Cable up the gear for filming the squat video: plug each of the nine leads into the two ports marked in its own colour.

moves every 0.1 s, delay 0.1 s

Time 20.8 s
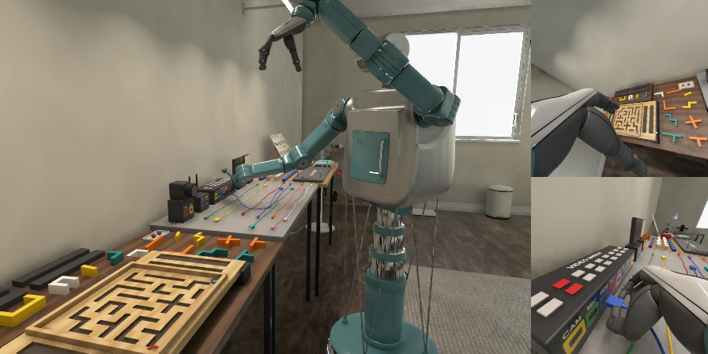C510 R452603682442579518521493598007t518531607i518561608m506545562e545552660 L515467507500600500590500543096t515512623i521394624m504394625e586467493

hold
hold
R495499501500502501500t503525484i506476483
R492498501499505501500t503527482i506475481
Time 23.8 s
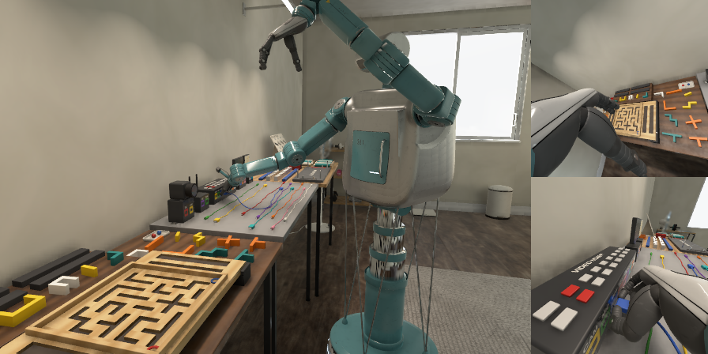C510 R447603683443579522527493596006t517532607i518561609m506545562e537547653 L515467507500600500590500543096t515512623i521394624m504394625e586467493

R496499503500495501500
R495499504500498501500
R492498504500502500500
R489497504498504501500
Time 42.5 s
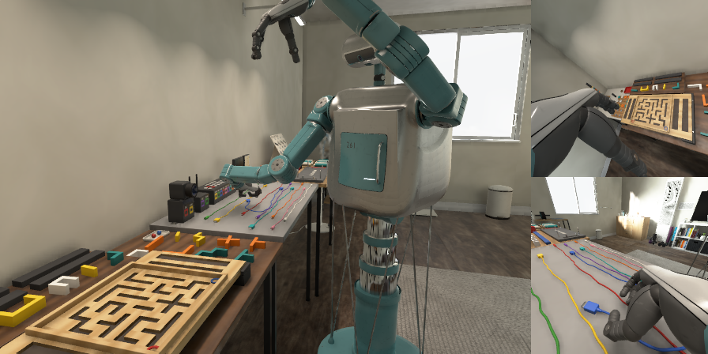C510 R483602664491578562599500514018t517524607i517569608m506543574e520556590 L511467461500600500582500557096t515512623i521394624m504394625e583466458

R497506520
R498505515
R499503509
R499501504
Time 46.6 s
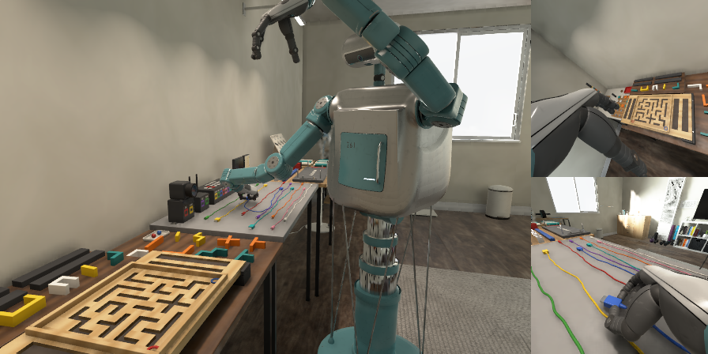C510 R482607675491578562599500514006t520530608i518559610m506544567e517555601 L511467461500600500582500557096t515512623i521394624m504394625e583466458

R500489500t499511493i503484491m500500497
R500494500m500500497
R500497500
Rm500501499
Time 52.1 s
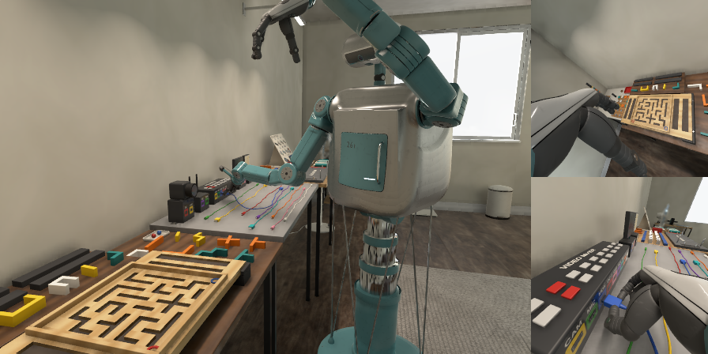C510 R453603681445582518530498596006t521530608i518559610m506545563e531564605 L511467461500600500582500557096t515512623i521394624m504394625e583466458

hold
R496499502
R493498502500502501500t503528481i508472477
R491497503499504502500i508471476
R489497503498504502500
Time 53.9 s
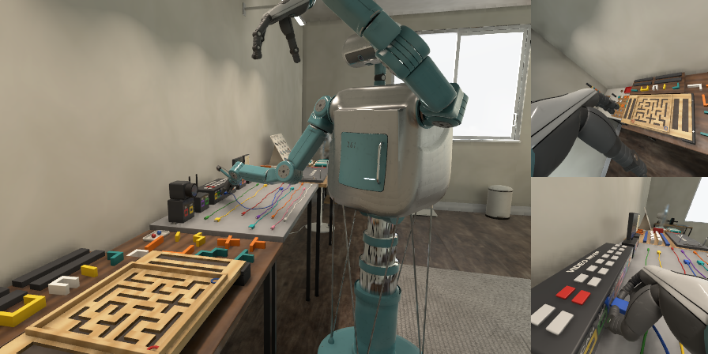C510 R449603682443580518528499596006t520530608i518559610m506545563e529562608 L511467461500600500582500557096t515512623i521394624m504394625e583466458

R495499504499492501500
R494499504500498500500
R493499503502503500500
R492499503t501528479
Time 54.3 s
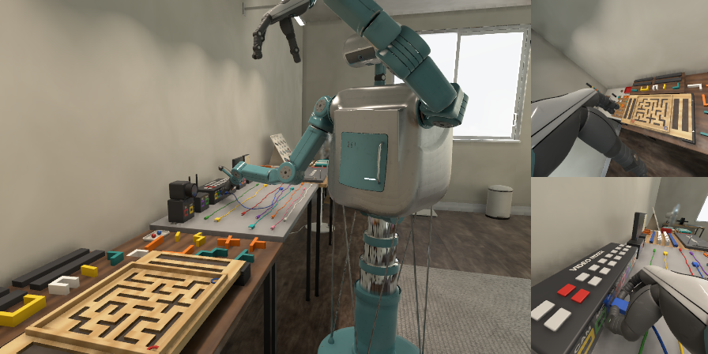C510 R449603683443580516524498597006t520530608i518559610m506545563e530563608 L511467461500600500582500557096t515512623i521394624m504394625e583466458

R491499503500501501500
hold
hold
hold
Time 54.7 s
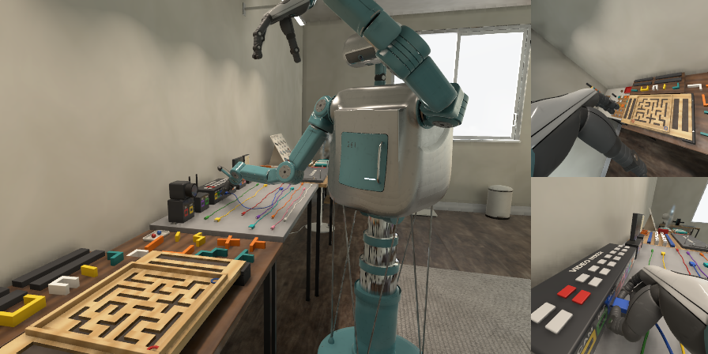C510 R448603683443580517526498597006t517532607i518560611m506545563e529563608 L511467461500600500582500557096t515512623i521394624m504394625e583466458

hold
Rt504526481i508469474
R495499502500500500500
hold
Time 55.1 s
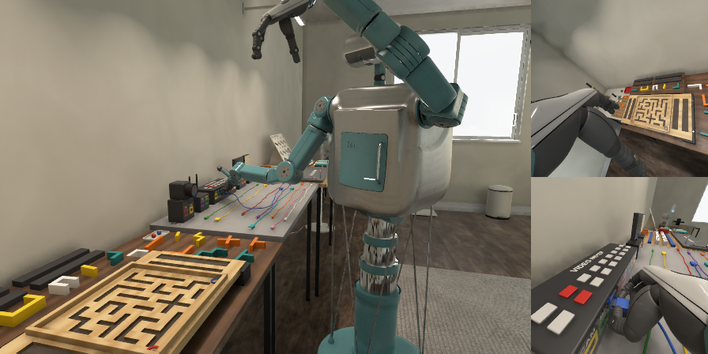C510 R448603683443580517526498597005t516532607i518561611m506545563e528562609 L511467461500600500582500557096t515512623i521394624m504394625e583466458

R496499501500501500500
R498500500
R499501499500502501500
R501501498
R501501499500501500500
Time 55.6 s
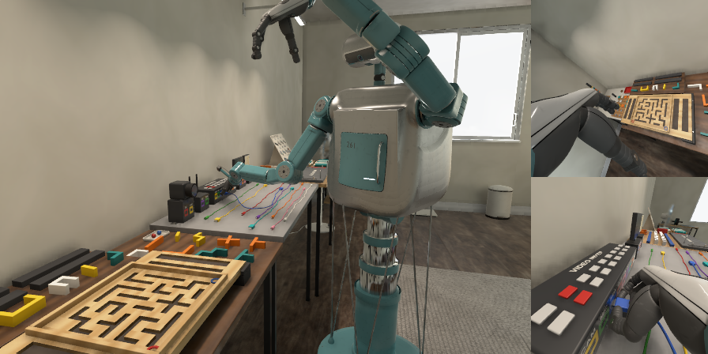C510 R448603683443580518528498596005t516533607i518561611m506545563e528562608 L511467461500600500582500557096t515512623i521394624m504394625e583466458

hold
hold
R502501499t504522485i507471477m500501499
R504501498t504519488i506474481
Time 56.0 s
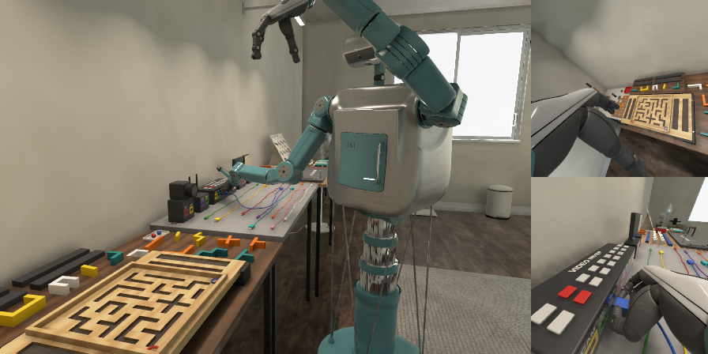C510 R448603682443580518528498596005t517532607i518561611m506545562e529562607 L511467461500600500582500557096t515512623i521394624m504394625e583466458

R506502497500501500500
R508505497499504499500t502520487i506473480
R505510497499510499500t501523484i507472478m500500501
R501514497499515499500t500521487i506475482m500499500
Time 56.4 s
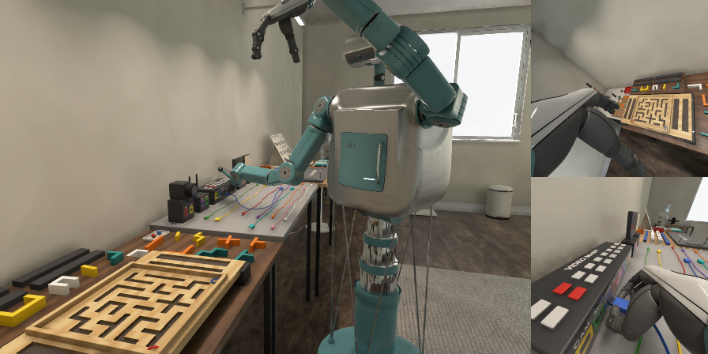C510 R451605681444581520532499595006t520531608i518559611m506546562e528562605 L511467461500600500582500557096t515512623i521394624m504394625e583466458

R499515497499515500500t499517489i505478485m500500499
R500514497499511500500t499513492i504481488m500500499
R500510498499506500500
R500506500m500500501
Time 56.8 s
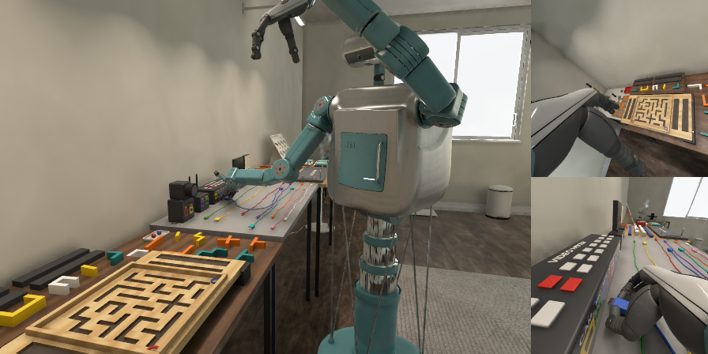C510 R451611680449581529549500587006t519531608i518559611m506545561e524559606 L511467461500600500582500557096t515512623i521394624m504394625e583466458

R500503500
hold
R500502500t499517490i504479486
Rt500519488i505477484
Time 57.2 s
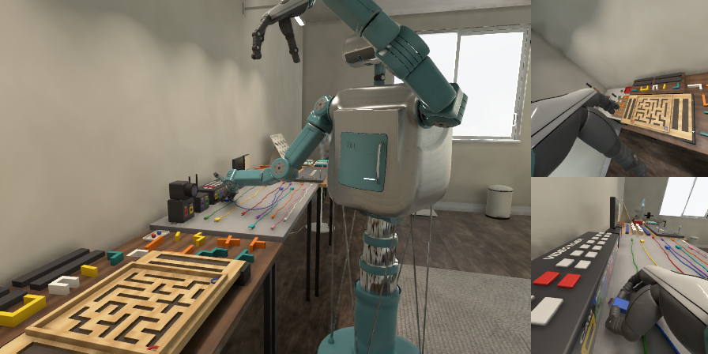C510 R451612681449581529550500587007t519531608i518559611m506545562e523559606 L511467461500600500582500557096t515512623i521394624m504394625e583466458

Rt500516491i504481488
Rt500506497i501493496
Rt500499500i501500500
Rt500498500i500501500
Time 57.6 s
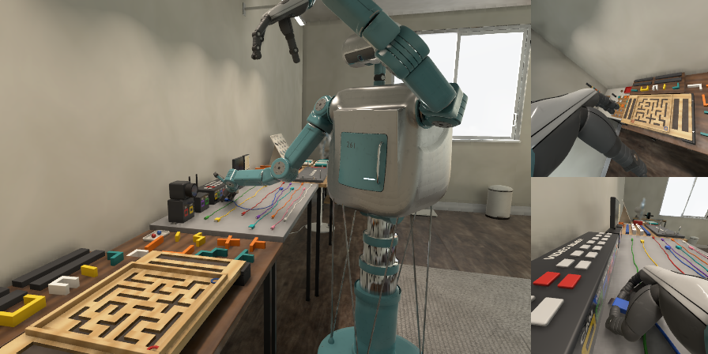C510 R451612681449581529550500587007t519530608i518559610m506545562e523559606 L511467461500600500582500557096t515512623i521394624m504394625e583466458

Rt500498500i500502500
Rt500498499i500503500
Rt500496500i500505500
Rt500496500i499505501
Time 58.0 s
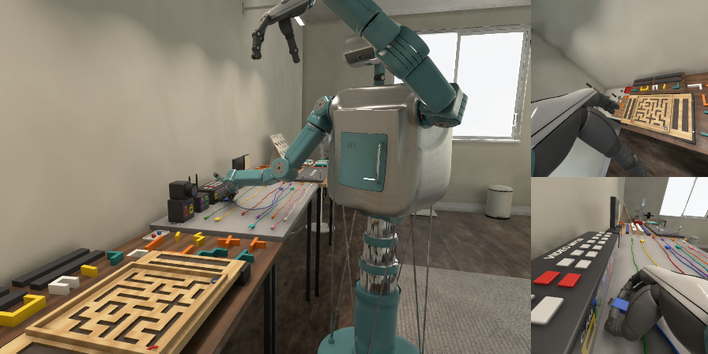C510 R451612681449581529550500587011t519528608i518561610m506545562e523559606 L511467461500600500582500557096t515512623i521394624m504394625e583466458

Rt500498500i499505501
R502501499t500502500
R504501498t500504500i499504501
R507502496
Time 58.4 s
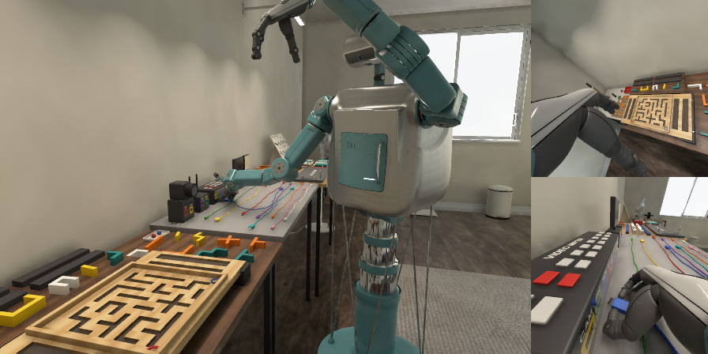C510 R451612680449581529550500587014t519526608i518565610m506545562e524560606 L511467461500600500582500557096t515512623i521394624m504394625e583466458

R509502495
R511502494i500501502
R511502494
R508502495
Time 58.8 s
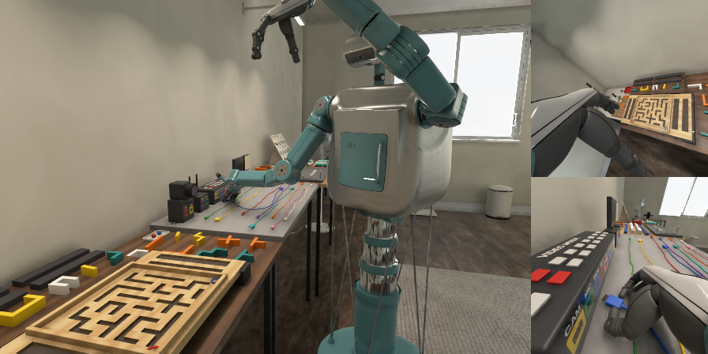C510 R455611678449581529550500587012t519528608i518566610m506545562e528562602 L511467461500600500582500557096t515512623i521394624m504394625e583466458

R506502496i499500501
hold
hold
hold
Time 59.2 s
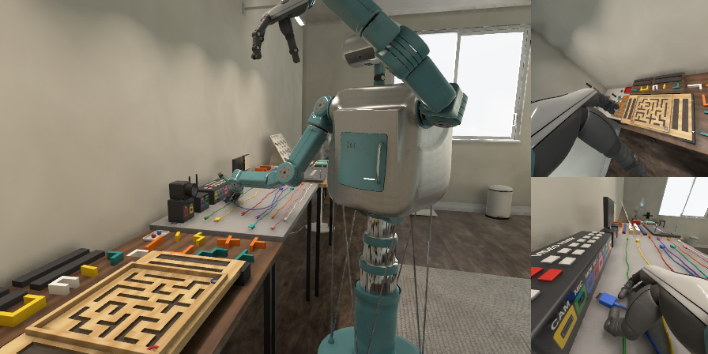C510 R457611677449581529550500587012t519529608i517565611m506545562e529563601 L511467461500600500582500557096t515512623i521394624m504394625e583466458

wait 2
R500503499499502499500t498505498i501491497m500498512
R500503499499503499500
R499502499500504500500t499504499i501492498
R498501499500504500500t500502500i501494500
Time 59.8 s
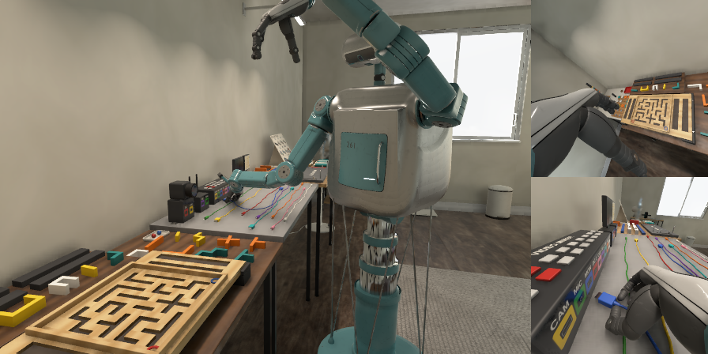C510 R457612677451581530552500585003t518533606i518557608m506543573e527562601 L511467461500600500582500557096t515512623i521394624m504394625e583466458

R499499500i501495500
R500496500500500500500t500502500
R502491502500495501500t499500500i500499500
R504487503500491501500t501507496i501493495m500500499
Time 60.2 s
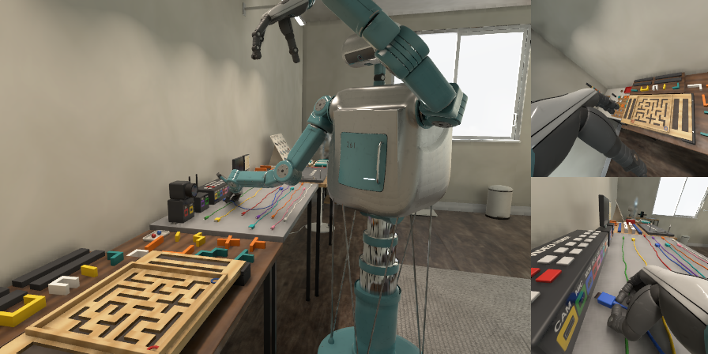C510 R457611677451581531554500584000t518534607i519553609m506543574e528562600 L511467461500600500582500557096t515512623i521394624m504394625e583466458

R507485504501487501500t502516491i503485489m500500497
R508485505501484501500t503521487i505481485
R507487504500486501500i504483488m500500497
R504490503500490501500t503519488i504483487m500500497
